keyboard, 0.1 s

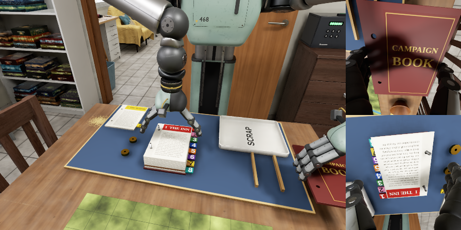R -9 391 522, -2 100 0, -98 -2 20, 126, tips 0 -89 136, 23 87 139, 0 87 139, -23 87 138. L 382 386 337, -3 100 1, 98 3 -21, 126, tips 0 79 143, 23 -72 146, 0 -71 145, -23 -72 146. Base. Camera 506, 0 54 84, 100 1 0

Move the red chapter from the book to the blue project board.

R> a3 f7 w1 index 0 -2 1 middle 0 -3 2 ring 0 -1 1 L> j1 x9
